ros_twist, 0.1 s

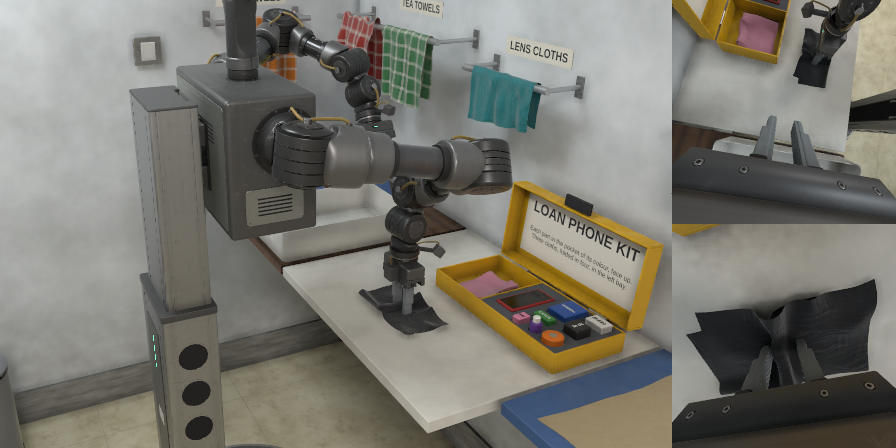R 390 -88 794, 0 0 -100, 2 -100 0, 35. L 479 201 1031, 1 -50 -87, -100 -1 0, 22. Base. Camera -403 -1389 1648, 39 83 -39, 90 -43 1

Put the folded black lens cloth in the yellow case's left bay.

right_twist: {linear: {x: 0.000, y: 0.000, z: 0.000}, angular: {x: 0.00, y: 0.00, z: 0.00}}
right_gripper: {position: 0.025}
left_twist: {linear: {x: 0.000, y: 0.000, z: 0.000}, angular: {x: 0.00, y: 0.00, z: 0.00}}
left_gripper: {position: 0.022}
cmd_vel: {linear: {x: 0.000, y: 0.000}, angular: {z: 0.00}}
